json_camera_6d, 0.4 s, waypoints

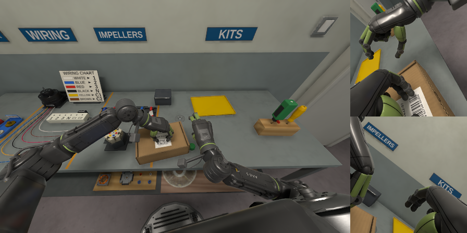R 82 46 541, -10 -6 99, -10 -99 -7, 60, tips 15 9 124, 23 84 125, 6 84 125, -10 40 66, -21 39 60. L -59 105 543, 0 69 72, -97 17 -17, 32, tips 15 -23 124, 24 -70 125, 6 -71 126, -10 -40 66, -21 -39 59. Base. Head -12 46. Camera 569, 0 -69 -72
{"right": {"position": [0.082, 0.046, 0.541], "rotation": [-0.990, 0.108, -0.092, -0.102, -0.992, -0.069], "gripper": 0.060, "thumb": [0.015, 0.009, 0.124], "index": [0.023, 0.084, 0.125], "middle": [0.006, 0.084, 0.125], "ring": [-0.010, 0.040, 0.066], "little": [-0.021, 0.039, 0.060]}, "left": {"position": [-0.059, 0.105, 0.543], "rotation": [0.246, 0.701, -0.669, -0.969, 0.175, -0.174], "gripper": 0.032, "thumb": [0.015, -0.023, 0.124], "index": [0.024, -0.070, 0.125], "middle": [0.006, -0.071, 0.126], "ring": [-0.010, -0.040, 0.066], "little": [-0.021, -0.039, 0.059]}, "base": [0.000, 0.000, 0.000], "head": [-0.208, 0.803]}

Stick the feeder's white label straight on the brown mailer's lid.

{"right": {"position": [0.081, 0.046, 0.541], "rotation": [-0.990, 0.108, -0.092, -0.102, -0.992, -0.069], "gripper": 0.059, "thumb": [0.015, 0.010, 0.124], "index": [0.023, 0.084, 0.125], "middle": [0.006, 0.084, 0.125], "ring": [-0.010, 0.041, 0.066], "little": [-0.021, 0.039, 0.060]}, "left": {"position": [-0.057, 0.125, 0.548], "rotation": [0.246, 0.699, -0.671, -0.969, 0.175, -0.173], "gripper": 0.032, "thumb": [0.015, -0.023, 0.124], "index": [0.023, -0.071, 0.125], "middle": [0.006, -0.071, 0.125], "ring": [-0.010, -0.040, 0.066], "little": [-0.021, -0.039, 0.060]}, "base": [0.000, 0.000, 0.000], "head": [-0.208, 0.803]}
